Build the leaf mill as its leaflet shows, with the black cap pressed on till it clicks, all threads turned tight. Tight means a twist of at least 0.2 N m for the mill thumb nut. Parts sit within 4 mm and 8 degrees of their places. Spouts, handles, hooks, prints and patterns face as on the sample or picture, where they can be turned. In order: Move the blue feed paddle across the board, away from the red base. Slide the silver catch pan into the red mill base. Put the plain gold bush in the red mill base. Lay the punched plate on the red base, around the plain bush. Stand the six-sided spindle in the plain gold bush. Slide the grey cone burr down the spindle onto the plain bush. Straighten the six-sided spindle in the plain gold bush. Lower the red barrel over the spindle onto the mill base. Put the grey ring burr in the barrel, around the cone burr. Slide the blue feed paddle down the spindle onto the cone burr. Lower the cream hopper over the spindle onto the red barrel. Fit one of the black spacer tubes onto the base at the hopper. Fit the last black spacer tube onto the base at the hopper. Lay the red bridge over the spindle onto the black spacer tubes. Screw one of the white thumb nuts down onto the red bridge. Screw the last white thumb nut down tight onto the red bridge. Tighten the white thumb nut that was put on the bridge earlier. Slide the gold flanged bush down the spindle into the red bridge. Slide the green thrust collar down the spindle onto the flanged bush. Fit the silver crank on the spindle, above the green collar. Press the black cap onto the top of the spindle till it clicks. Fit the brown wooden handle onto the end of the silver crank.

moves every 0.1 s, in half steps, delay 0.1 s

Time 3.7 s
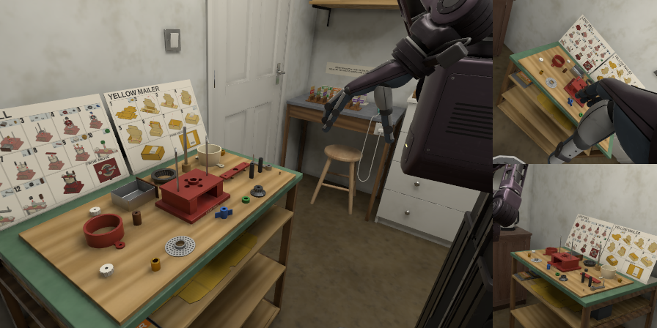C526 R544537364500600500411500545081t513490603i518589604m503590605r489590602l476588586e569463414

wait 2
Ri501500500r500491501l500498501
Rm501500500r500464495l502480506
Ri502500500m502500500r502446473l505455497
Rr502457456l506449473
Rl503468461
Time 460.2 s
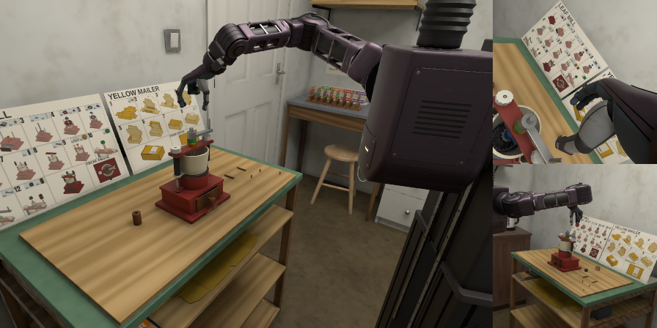C526 R463552455497600505403496523051t512507604i520571605m505571605r491534556l482533550e544503482

R501554594497470497500e536536523
R499568584498470496500
R500580571498470496500
R500590558498472496500
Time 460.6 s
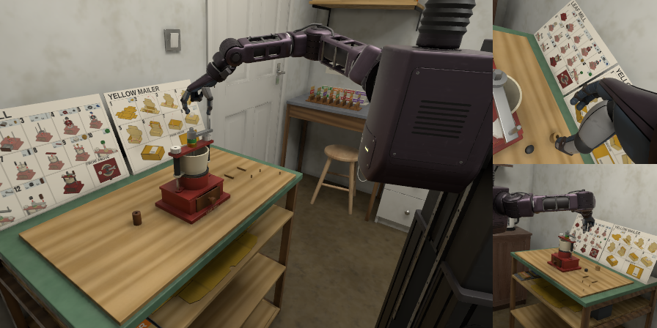C526 R463564474498600501400498503051t512507604i520571605m505571605r491534556l482533550e552510487

R501600535498480499500
R501606514500488500500
R500610500
R501610496e477542490
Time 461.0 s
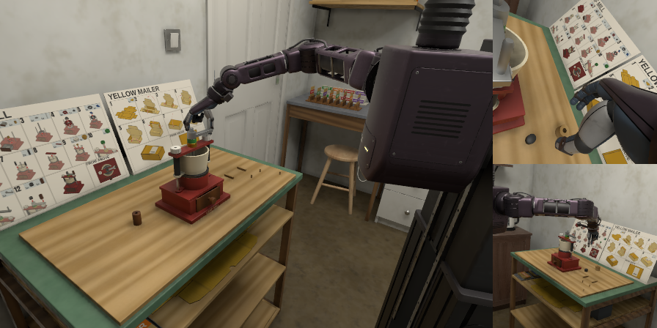C526 R463584480500600499400500491051t512507604i520571605m505571605r491534556l482533550e550519487

R503604497e471540488
R503594497
R501572498
R501548498
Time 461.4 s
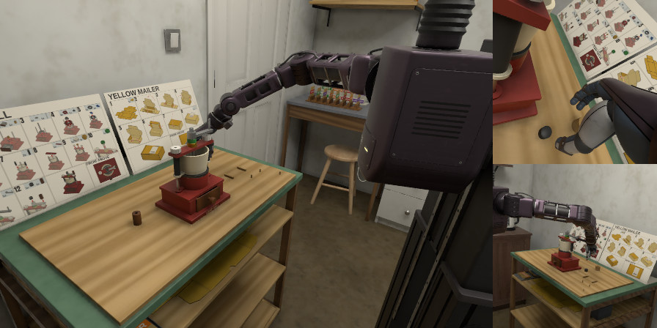C526 R463605480500600500400500490051t512507604i520571605m505571605r491534556l482533550e545528485

R501522496
R501508496
hold
R501498498500498500500
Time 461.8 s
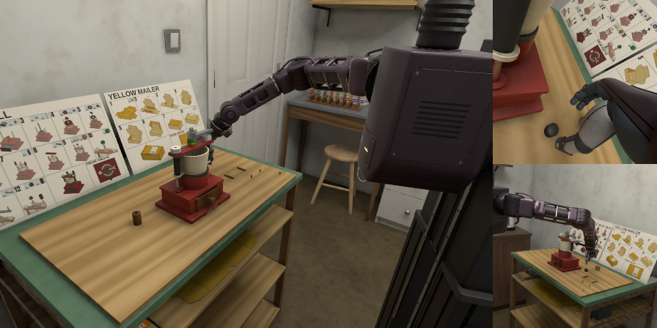C526 R463610480500600500400500490051t512507604i520571605m505571605r491534556l482533550e543531484

hold
hold
hold
R504516498t500507500i500494500m500495500
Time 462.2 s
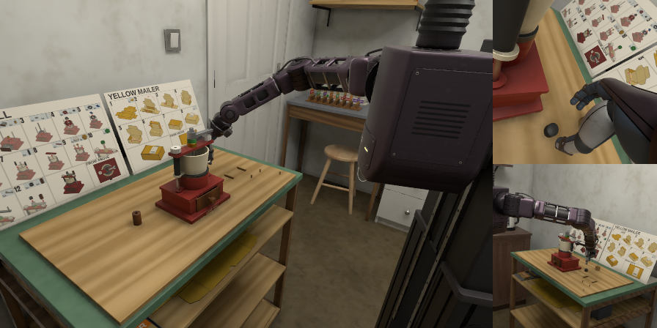C526 R463609480500600500401500490051t512507604i520571605m505571605r491534556l482533550e543532484

R504536498
R504550498m500495500
R503552497t500504500i500495500m500495500
R503546497t500504500i500495500m500495500
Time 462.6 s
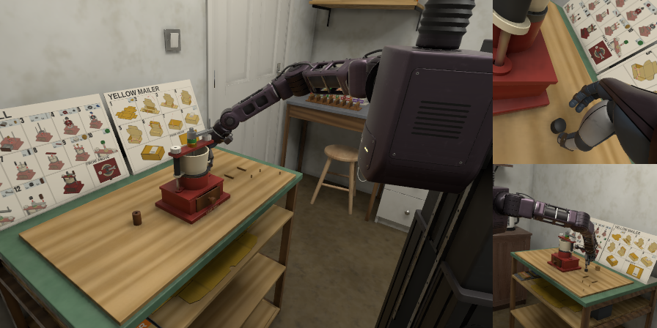C526 R463617480500600500401500489040t512514604i520565605m505566605r491534556l482533550e542536483

R501534498m500495500
R500518497t500503500i500496500m500495500
Rt500504500i500496500m500495500
R503500497i500496500m500495500
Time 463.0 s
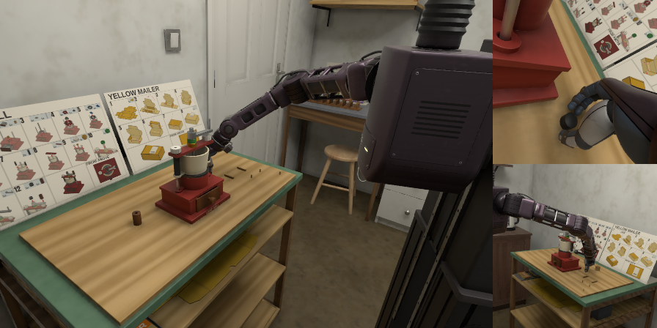C526 R463623480500600500401500489030t512517604i520560605m505560605r491534556l482533550e541541481

Rt500504500i500496500m500495500
Rt500504500i500496500m500495500
Rt500504500i500496500m500495500
Rt500504500i500496500m500495500
